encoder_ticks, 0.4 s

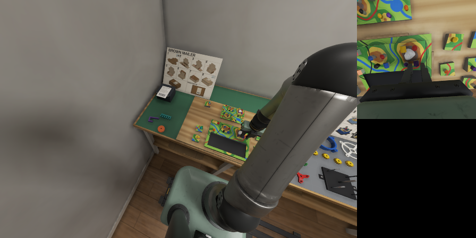R joints -1 29 -15 127 16 26 -27, 429 -84 63, 0 0 -100, -1 -100 0, 21. Torso joints 526. Base. Camera -3 176 724, 51 20 -84, 37 -93 0
2035,2373,1873,3492,2235,2348,1742,21,526,0,0,2048

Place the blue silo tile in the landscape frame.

2107,2419,1888,3361,2203,2430,1651,21,526,0,0,2048
